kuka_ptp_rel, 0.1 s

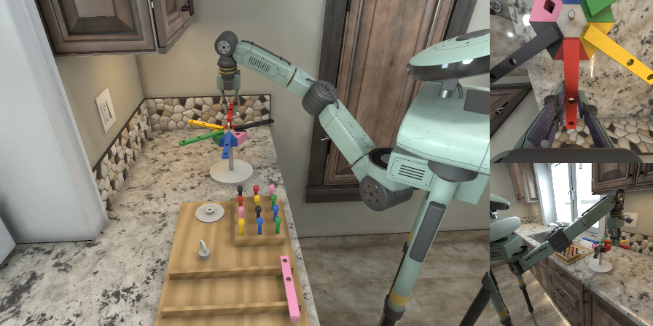R joints 30 121 -81 50 101 -115 -100, 825 -39 224, 7 -11 -99, 84 55 0, 19. Torso joints 603. Base. Camera 146 832 654, 49 -70 -52, -82 -57 -2

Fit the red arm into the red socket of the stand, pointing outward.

PTP_REL {A1 0.24, A2 -0.15, A3 0.13, A4 0.58, A5 0.05, A6 0.15, A7 0.36}
GRIP(9.3)
